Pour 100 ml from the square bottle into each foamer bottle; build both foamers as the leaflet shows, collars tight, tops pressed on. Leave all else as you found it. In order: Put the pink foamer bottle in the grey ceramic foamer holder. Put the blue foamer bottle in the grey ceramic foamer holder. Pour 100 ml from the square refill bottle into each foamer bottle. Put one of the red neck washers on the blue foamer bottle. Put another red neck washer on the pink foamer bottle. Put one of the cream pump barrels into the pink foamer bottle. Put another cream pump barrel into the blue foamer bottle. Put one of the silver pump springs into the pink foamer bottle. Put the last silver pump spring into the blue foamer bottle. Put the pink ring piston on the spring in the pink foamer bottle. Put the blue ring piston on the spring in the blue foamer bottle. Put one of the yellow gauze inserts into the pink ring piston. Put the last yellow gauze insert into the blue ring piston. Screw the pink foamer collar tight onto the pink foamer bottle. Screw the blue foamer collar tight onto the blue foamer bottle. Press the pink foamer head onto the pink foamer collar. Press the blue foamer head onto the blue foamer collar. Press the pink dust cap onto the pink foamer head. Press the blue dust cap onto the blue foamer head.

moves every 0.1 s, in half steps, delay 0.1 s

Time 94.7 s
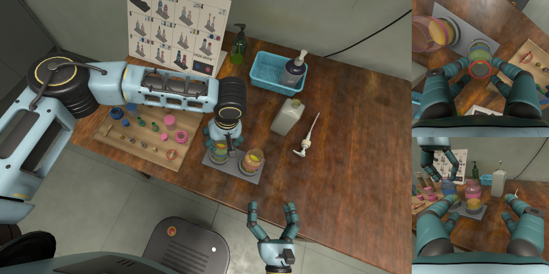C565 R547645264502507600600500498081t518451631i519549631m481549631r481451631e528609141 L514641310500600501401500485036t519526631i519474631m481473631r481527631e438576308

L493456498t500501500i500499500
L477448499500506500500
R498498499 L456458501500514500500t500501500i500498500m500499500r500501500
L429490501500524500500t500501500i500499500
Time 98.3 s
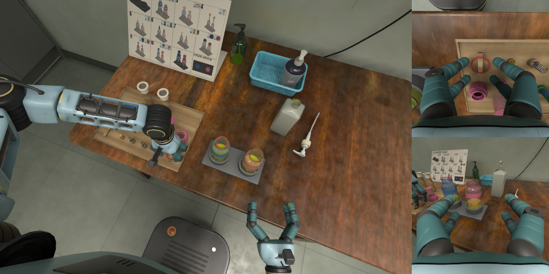C565 R547645264502507600600500498081t518451631i519549631m481549631r481451631e528609141 L472669311500600500407500536036t519527631i519475630m481475630r481525630e401586304

L499522498t500499500i500498501m500498501r500502501
hold
Lt500501501
Lt500495501i500504501m500504501r500496501
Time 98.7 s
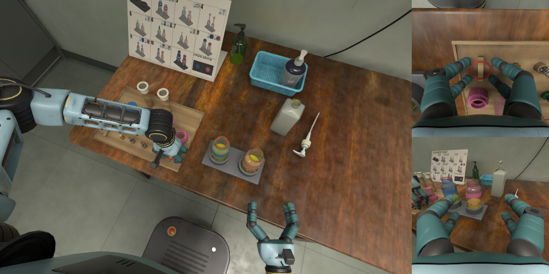C565 R547645264502507600600500498081t518451631i519549631m481549631r481451631e528609141 L472673311500600500407500536034t519526631i519475631m481475631r481525631e402587304

Lt500490500m500504500r500495500
Lt500495500i500505500m500505500
Lt500494500i500506500m500505500r500494500
R499500498 Li500506500m500505500r500495500
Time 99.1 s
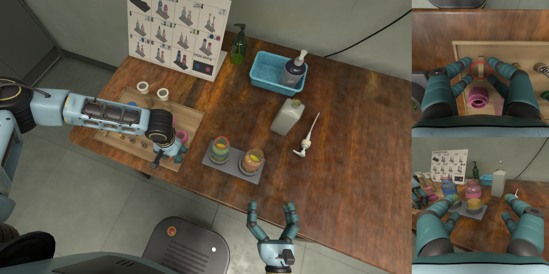C565 R547645263502507600600500498081t518451631i519549631m481549631r481451631e528609141 L472672311500600500407500536025t519519631i519478632m481479631r481521631e402587304

Lt500499500i500502500m500501500r500499500
Lt500497499i500506498m500506498r500495498
Lt500495498i500508497m500509497r500492497
L498496501
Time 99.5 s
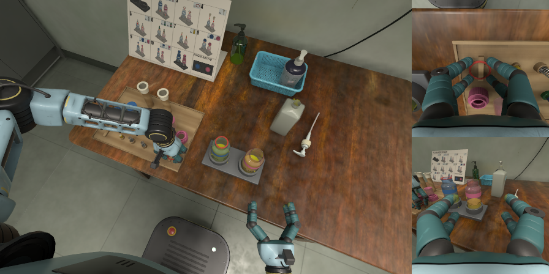C565 R547645263502507600600500498081t518451631i519549631m481549631r481451631e528609141 L472672311500600500407500536020t519517631i519481631m481480631r481518631e402587304

L500478500
L502452499i500506498
L506422498m500507498
L514402498500498500500
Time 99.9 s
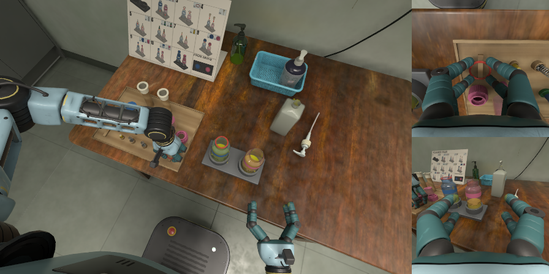C565 R547645264502507600600500498081t518451631i519549631m481549631r481451631e528609141 L472668311500600500407500536019t519517631i519482631m481481631r481518631e401584304

L539396499500492500500
L565400499500484500500e548464519
L590414500500478500500e577466525
L605426502500476500500
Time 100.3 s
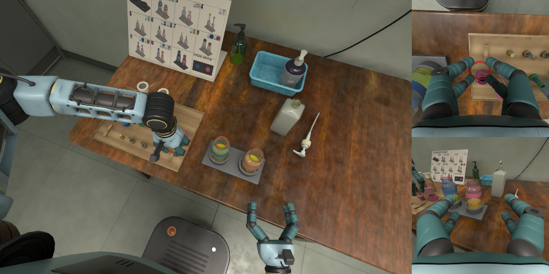C565 R546645263502507600600500498081t518451631i519549631m481549631r481451631e528609141 L479651311500600500405500531019t519517631i519482631m481481631r481518631e406578307

L611434500500474500500
L613434501500474500500
L613436499500474500500
L613436499499476498500
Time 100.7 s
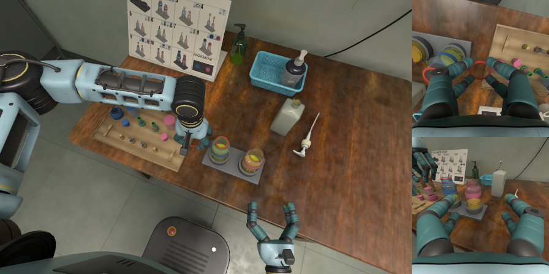C565 R547645264502507600600500498081t518451631i519549631m481549631r481451631e528609141 L498639312499600500401499516019t519517631i519482631m481481631r481518631e425575309

L613436499501476498500e607472488
L613438499501474498500
L613438499502474499500
L611444500502474499500
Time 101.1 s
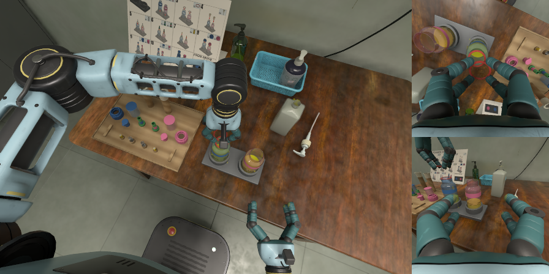C565 R547645263502507600600500498081t518451631i519549631m481549631r481451631e528609141 L517629312499600500400499501019t519517631i519482631m481481631r481518631e444571307

L602466500501476498500
L588496500501478498500
L563532502501484498500
L538556501
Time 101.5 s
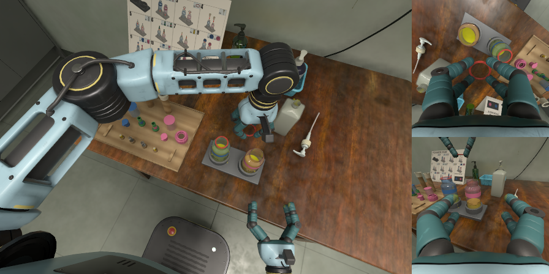C565 R547645263502507600600500498081t518451631i519549631m481549631r481451631e528609141 L534624312499600499401499487019t519517631i519482631m481481631r481518631e461570299

R498498499500500500500 L515564502
L502558501
L498536501e498508501
Le500498500
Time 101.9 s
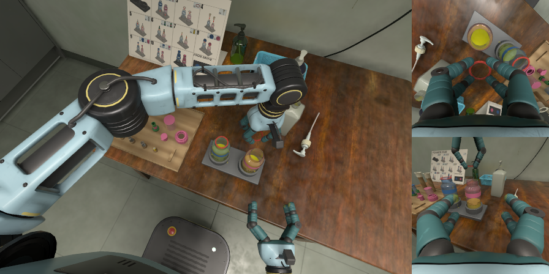C565 R547645263502507600600500498081t518451631i519549631m481549631r481451631e528609141 L538634312499600499401499484019t519517631i519482631m481481631r481518631e463575298

hold
hold
L496500499
hold
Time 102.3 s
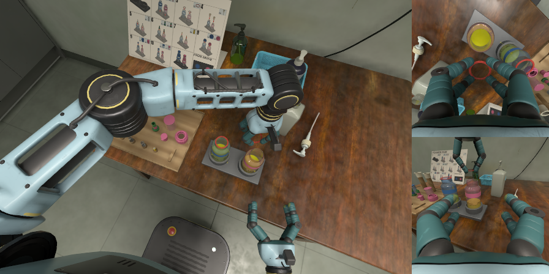C565 R547645263502507600600500498081t518451631i519549631m481549631r481451631e528609141 L538635312500600500401500484019t519517631i519482631m481481631r481518631e463574298

hold
hold
hold
hold
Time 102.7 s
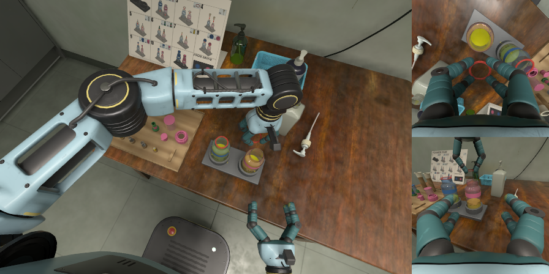C565 R547645263502507600600500498081t518451631i519549631m481549631r481451631e528609141 L538635312500600500401500484019t519517631i519482631m481481631r481518631e463574298

hold
L496498499
hold
hold
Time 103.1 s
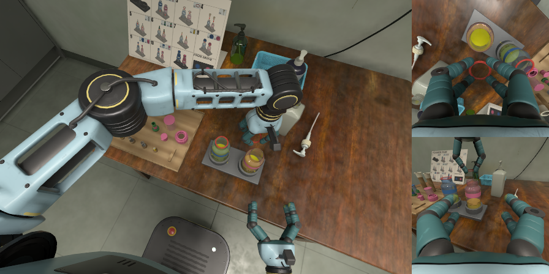C565 R547645263502507600600500498081t518451631i519549631m481549631r481451631e528609141 L538635312500600500401500484019t519517631i519482631m481481631r481518631e463574298

hold
L502506479
L504512457502500499500
L507516439i501505499r501493498
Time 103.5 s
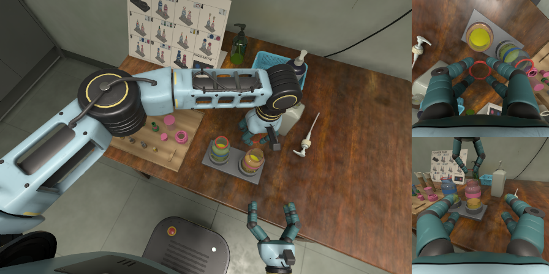C565 R547645263502507600600500498081t518451631i519549631m481549631r481451631e528609141 L538636311500600500401500484019t519517631i519482631m481481631r481518631e463575298

L507516439
L506516452
L503516470
L500516485
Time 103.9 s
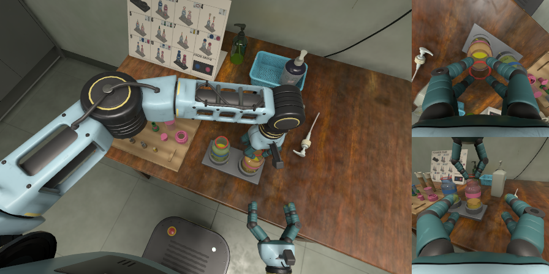C565 R547645263502507600600500498081t518451631i519549631m481549631r481451631e528609141 L540639302500600501401500484019t519517631i519481631m481481631r481518631e464576297

L498516494t499497499i501504499m501506498r501495498
Lt500499500i500501500m500502500r500498500
Lt500501500i500499500m500499500r500501500
Lt500503500i500497500m500497500r500504500
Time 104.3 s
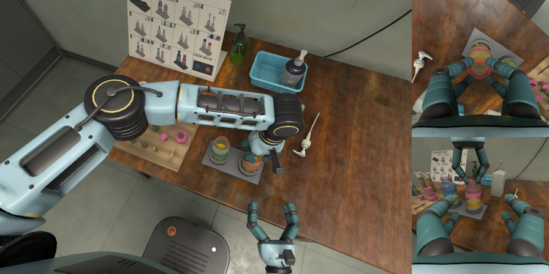C565 R547645263502507600600500498081t518451631i519549631m481549631r481451631e528609141 L540641301500600501401500484020t519517631i519481631m481481631r481518631e464577297

Lt500505500i500495500m500495500r500505500
Lt500510500i500492500m500492500r500509500
Lt500508500i500494500r500506500
Lt500504500i500497500m500497500
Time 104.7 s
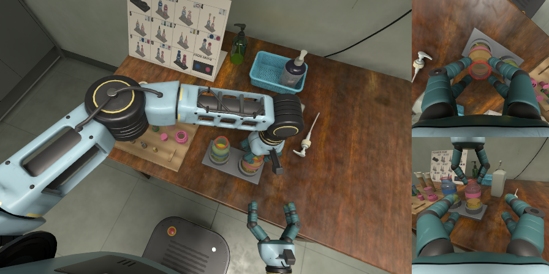C565 R547645263502507600600500498081t518451631i519549631m481549631r481451631e528609141 L540641301500600500401500484033t519525631i519475631m481475631r481524631e464577297

L496494499
L494476502m500501500
L488458508
L464450526500506500500
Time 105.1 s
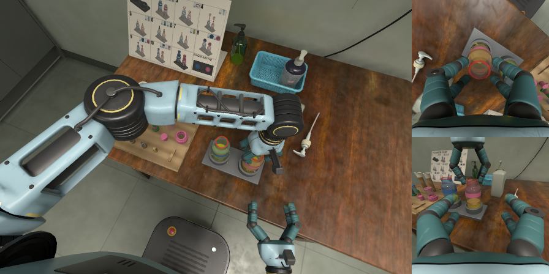C565 R547645263502507600600500498081t518451631i519549631m481549631r481451631e528609141 L540639301500600501401500484037t519527631i519473631m481473631r481527631e463576298

L437458546500512500500t500501500i500499500m500499500r500501500
L413472564500518500500
L401484572500520500500e408488542
L395490576499520502500r500501500e404488535
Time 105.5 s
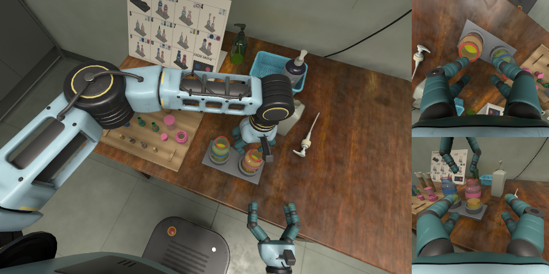C565 R547645263502507600600500498081t518451631i519549631m481549631r481451631e528609141 L529633309501600501400501491038t519527631i519472631m481473631r481527631e450573304

L396492578499520502500t500501500i500499500m500499500r500501500e406492528
L396492578499520502500e408492522
L396492578501522502500t500501500i500499500m500499500r500502500
L396494578501522502500r500501500
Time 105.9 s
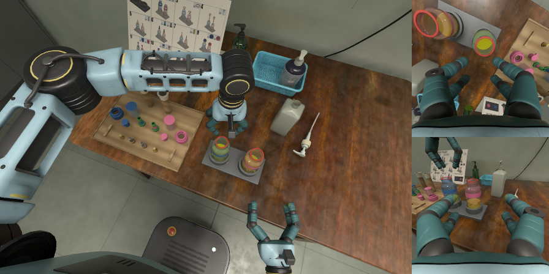C565 R547645263502507600600500498081t518451631i519549631m481549631r481451631e528609141 L512631322501600500400501503040t519528631i519472631m481472631r481528631e434572309

L396492578501520502500t500501500i500499500m500499500r500502500
L395492576500520500500m500499500r500501500
L395492576500520500500t500502500i500498500m500498500r500501500
L395494576501520502500e436496496
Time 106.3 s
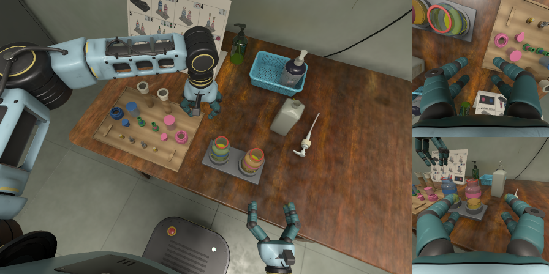C565 R547645263502507600600500498081t518451631i519549631m481549631r481451631e528609141 L494630335501600501401501516041t519529631i519471631m481471631r481529631e420572309

L397494575501520502500r500501500e441492493
L398492577501520502500
L401494574501520502500i500499500m500499500r500502500
L410504567501518502500r500501500
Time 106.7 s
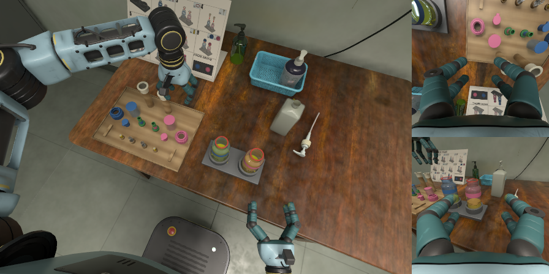C565 R547645263502507600600500498081t518451631i519549631m481549631r481451631e528610141 L477629348501600500404501528044t519530631i519470631m481470631r481530631e410571308

L423518557501514502500
L450534536
L474540518501504502500
L491532505
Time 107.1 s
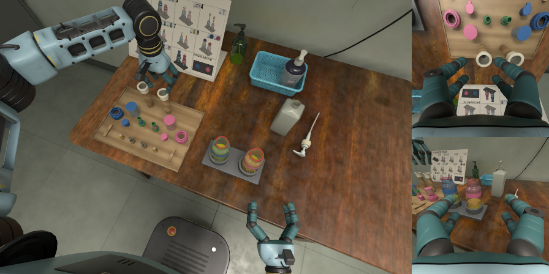C565 R546645263502507600600500498081t518451631i519549631m481549631r481451631e528610141 L464633358500600500406500535045t519530631i519469631m481469631r481531631e407574307

hold
L499502498502500499500
hold
hold
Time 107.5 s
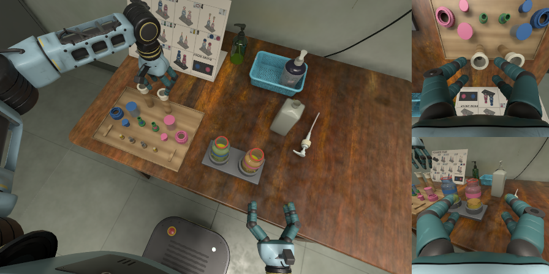C565 R547645263502507600600500498081t518451631i519549631m481549631r481451631e528610141 L464636358500600500407500536045t519530631i519469631m481469631r481531631e407575307

hold
L501500498
hold
hold
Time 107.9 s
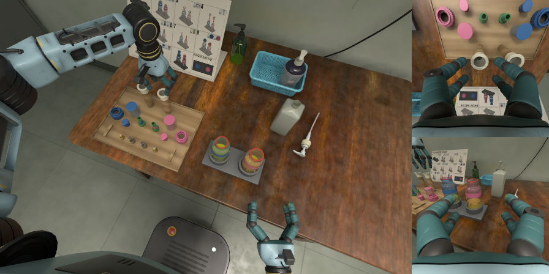C565 R547645263502507600600500498081t518451631i519549631m481549631r481451631e528610141 L464636358500600500407500536045t519530631i519469631m481469631r481531631e407575307

hold
L499498498
hold
hold
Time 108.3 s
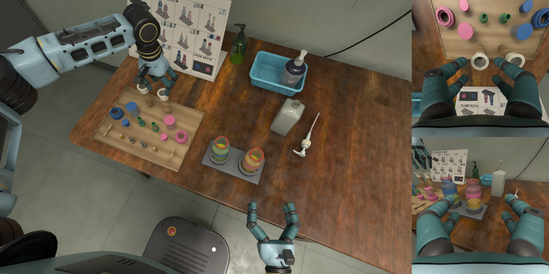C565 R547645263502507600600500498081t518451631i519549631m481549631r481451631e528610141 L464636358500600500407500536045t519530631i519469631m481469631r481531631e407575307

L501498498
hold
hold
L501512498t500498500i500504500m500504500r500497500
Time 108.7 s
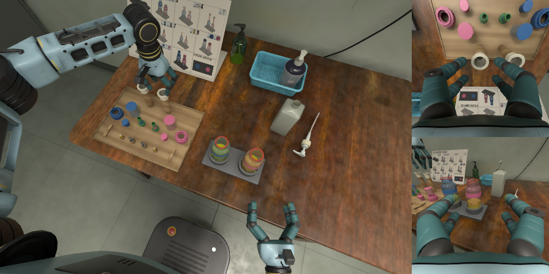C565 R547645263502507600600500498081t518451631i519549631m481549631r481451631e528610141 L464636358500600500407500536045t519530631i519469631m481469631r481531631e407575307

L501528498t500495499i500508499m500508499r500493499
L499540498t500498500i500503500m500503500r500498500e504508501
L499544498t500495500i500507499m500507499r500493499
L499542498t500499500i500502500m500502500r500498500
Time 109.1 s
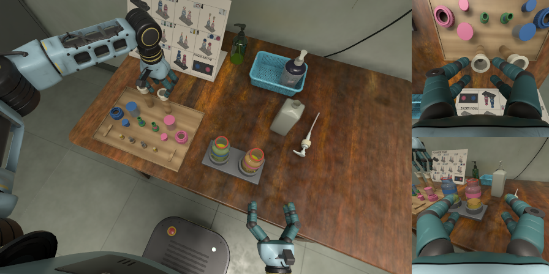C565 R547645263502507600600500498081t518451631i519549631m481549631r481451631e528609141 L464641358500600500407500536037t519527631i519474631m481474631r481527631e408576307

L501540498i500499500m500499500r500500501
L499526498r500502501
hold
L499502498500500500500
